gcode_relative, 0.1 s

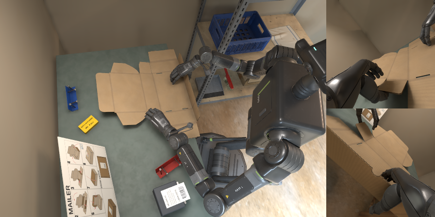R 406 -272 813, 7 3 -100, 83 56 8, 90, tips 15 -6 124, 21 100 125, 4 99 125, -12 100 122, -28 100 105. L 499 30 861, 46 -36 -81, -63 51 -59, 44, tips 14 -12 124, 21 -71 125, 4 -71 125, -12 -72 122, -28 -73 109. Base. Camera 429 550 1960, 3 -47 -88, -97 -23 9

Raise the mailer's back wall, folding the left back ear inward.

T1 G91 G1 X0.0 Y0.0 Z0.0 A0.0 B0.0 C0.0 S75.2
T2 G91 G1 X-1.5 Y-6.1 Z3.6 A1.1 B1.1 C-2.3 S38.8
T2 M100 (index) 0.0 1.9 0.0
T2 M100 (middle) 0.0 1.9 0.0
T2 M100 (ring) 0.0 1.9 0.0
T2 M100 (little) 0.0 1.9 0.0
